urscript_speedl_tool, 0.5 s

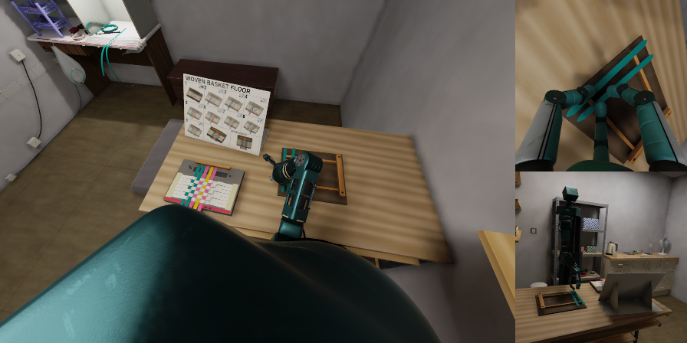R 113 696 419, 10 87 49, 94 -24 24, 22, tips 0 -20 153, 17 10 152, -17 10 153. Base. Head 44 58. Camera 766, 0 85 53, 100 0 0

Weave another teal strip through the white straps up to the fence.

speedl(in_tool([0.020, 0.072, 0.055, 0.01, 0.00, 0.00]), a=5)
rq_move(216)
set_thumb([0.000, 0.000, 0.000])
set_index([0.000, 0.000, 0.000])
set_middle([0.000, 0.000, 0.000])
set_base([0.000, 0.000, 0.000])
set_head([0.00, 0.00])
